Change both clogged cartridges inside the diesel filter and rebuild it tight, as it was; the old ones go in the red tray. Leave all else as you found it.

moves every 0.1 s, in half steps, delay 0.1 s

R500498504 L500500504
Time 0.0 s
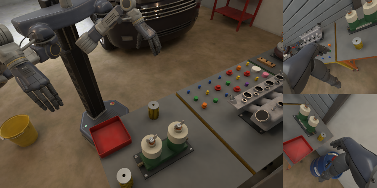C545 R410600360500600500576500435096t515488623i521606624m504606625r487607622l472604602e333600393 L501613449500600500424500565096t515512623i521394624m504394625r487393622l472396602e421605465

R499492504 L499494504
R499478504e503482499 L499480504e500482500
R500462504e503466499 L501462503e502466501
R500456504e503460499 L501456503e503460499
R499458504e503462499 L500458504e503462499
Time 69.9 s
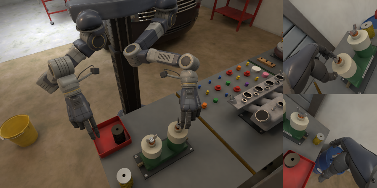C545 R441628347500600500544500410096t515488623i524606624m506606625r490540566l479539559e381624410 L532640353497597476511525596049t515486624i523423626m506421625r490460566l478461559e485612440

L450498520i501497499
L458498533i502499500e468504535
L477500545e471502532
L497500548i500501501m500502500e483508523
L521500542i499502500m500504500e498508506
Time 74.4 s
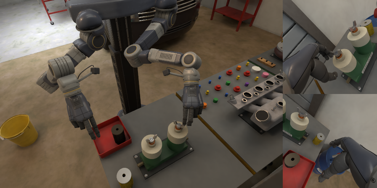C545 R442628347500600500544500410096t515488623i524606624m506606625r490540566l479539559e381623410 L536640355497597476512524596048t515486624i524423625m506423625r490460566l478461559e486614440

L494498493i500497501
Li500497501
Li500497501
Li500497500
R501498503 L497500503i501497500
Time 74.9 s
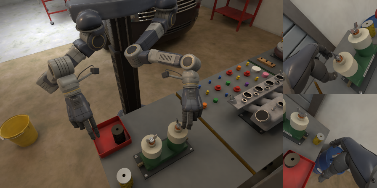C545 R441628347500600500544500410096t515488623i524606624m506606625r490540566l479539559e381623410 L535640353497597476512525596049t515486624i523421626m506421625r490460566l478461559e486613439

L482500502
L465500502
L456500503
L454498508e474502524
L457498522e470502529
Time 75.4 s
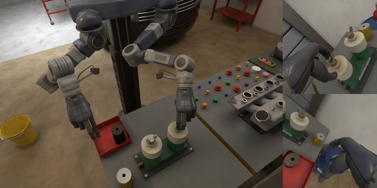C545 R441628347500600500544500410096t515488623i524606624m506606625r490540566l479539559e381623410 L527641353497597476511525596051t515486624i523418626m506421625r490460566l478461559e483614442

L468500533i501502499e472504530
L486500537
L497500535i500502500
L508500531m501508498
L514498526m501509498
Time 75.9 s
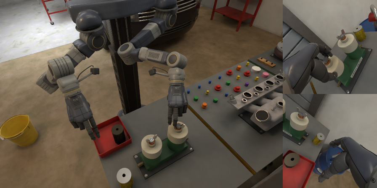C545 R441628347500600500544500410096t515488623i524606624m506606625r490540566l479539559e381623410 L522641360497597475512525596054t515486624i524420625m506414626r490460566l478461559e477616449

L520498520m500511498
L525498518m500514498
L530498516m499516498
L534498513m497518497
L530498511m497520496
